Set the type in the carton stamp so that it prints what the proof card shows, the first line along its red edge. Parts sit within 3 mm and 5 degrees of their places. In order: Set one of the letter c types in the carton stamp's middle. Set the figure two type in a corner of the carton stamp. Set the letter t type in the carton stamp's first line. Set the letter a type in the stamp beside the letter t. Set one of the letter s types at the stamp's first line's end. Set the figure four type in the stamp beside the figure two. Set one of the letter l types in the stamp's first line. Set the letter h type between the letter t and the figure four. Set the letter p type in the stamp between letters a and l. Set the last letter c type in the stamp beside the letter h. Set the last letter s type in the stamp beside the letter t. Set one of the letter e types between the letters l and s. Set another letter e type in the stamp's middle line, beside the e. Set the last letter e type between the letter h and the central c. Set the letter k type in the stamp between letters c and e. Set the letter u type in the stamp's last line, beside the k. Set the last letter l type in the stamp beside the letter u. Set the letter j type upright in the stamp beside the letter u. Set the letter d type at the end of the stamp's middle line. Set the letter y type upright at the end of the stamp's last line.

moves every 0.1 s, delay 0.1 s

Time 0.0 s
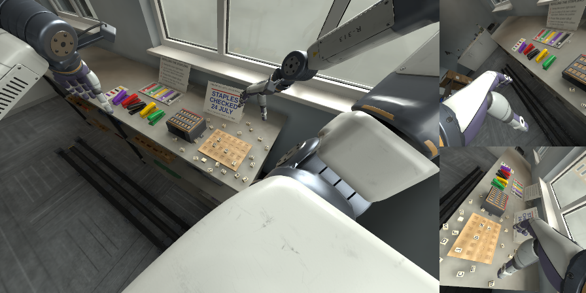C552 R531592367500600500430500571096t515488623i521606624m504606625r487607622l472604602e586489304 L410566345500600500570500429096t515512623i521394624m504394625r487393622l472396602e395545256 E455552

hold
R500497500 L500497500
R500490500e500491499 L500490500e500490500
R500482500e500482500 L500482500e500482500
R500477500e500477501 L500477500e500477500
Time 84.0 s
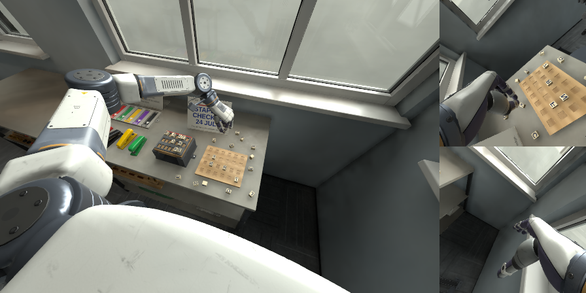C553 R636592256500600500538500593096t515488623i521606624m504606625r487607622l472604602e600489181 L502625368501600500410500544000t515461624i517448626m506457574r490460566l478461559e418556337 E522553

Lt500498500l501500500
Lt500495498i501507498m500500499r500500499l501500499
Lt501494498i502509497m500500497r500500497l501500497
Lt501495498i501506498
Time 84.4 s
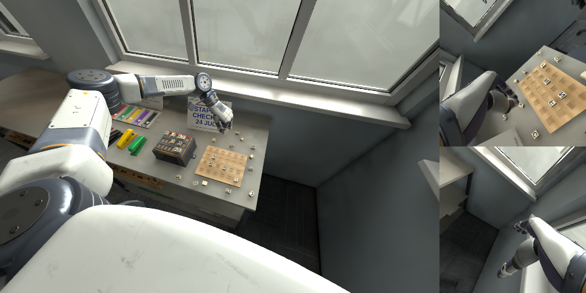C553 R636593257500600500538500593096t515488623i521606624m504606625r487607622l472604602e600489181 L502625368500600500411500546000t515460624i517449626m506457574r490460565l479461559e418556338 E522553

L503502499500495500500t501497499i501504499
L511507497501486499500t500502500i499497500m500500501r500500501l500500501
L517511496503477499500t500509500i498488500m500500502r500500502l500500502
L519512495503471500500t500511500i498485500m500500503r500500502e498487500
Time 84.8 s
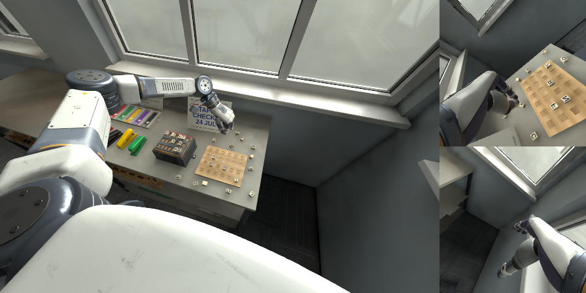C553 R636592256500600500538500593096t515488623i521606624m504606625r487607622l472604602e600489181 L505627368500600501406500534000t515462624i517448626m506457572r490460564l479461557e417556337 E522553

L519511495504468500500t500509500i499488499r500500502l500500502e503477503
L517509495504471499500e510474504
L514507496503476499500e513473504
L510506497502479500500e514480504
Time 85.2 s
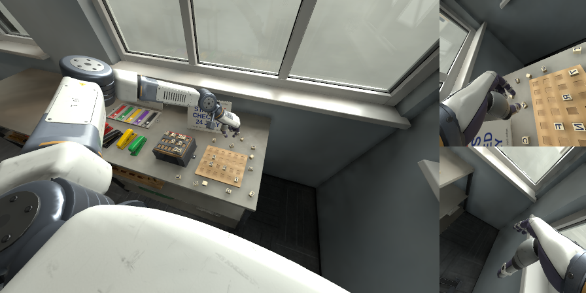C553 R636592256500600500538500593096t515488623i521606624m504606625r487607622l472604602e600489181 L511631366499600506400499497011t515471624i515435625m506457575r490460566l479461559e419549338 E522553

L510506497502481500500e509497503
L511507496502479500500e503516502
Re500502499 L513509496502473501500e503536501
L516509497503467502500e507547501
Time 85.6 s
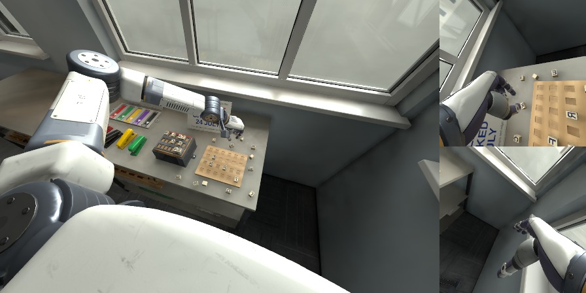C553 R636592256500600500538500593096t515488623i521606624m504606625r487607622l472604602e600488181 L516634364496600508407499464011t515472624i515435625m506457575r490460566l479461560e423547339 E522553

L518510498504461502500
L520511497504457502500
L522512497504455503500
L523513496503454505500e564523503
